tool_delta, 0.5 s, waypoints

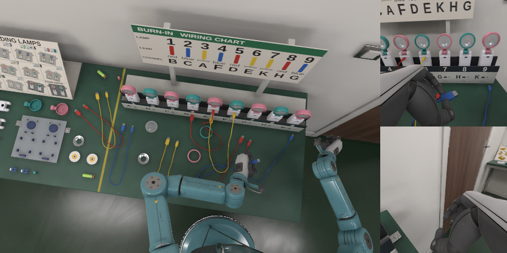R 582 1280 271, -14 80 59, 97 1 22, 12, tips 18 28 106, 17 66 108, 6 44 74. L 263 1216 156, 60 79 15, 24 1 -97, 5, tips 18 -33 106, 18 -60 108, 7 -45 66. Base. Camera 1357, 1 97 24, 100 -1 0

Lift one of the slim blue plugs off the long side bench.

R498402540471497537501t500499501i500500500m500500500 L480514498497500503498t500499499i500503498m500500499 B500500500
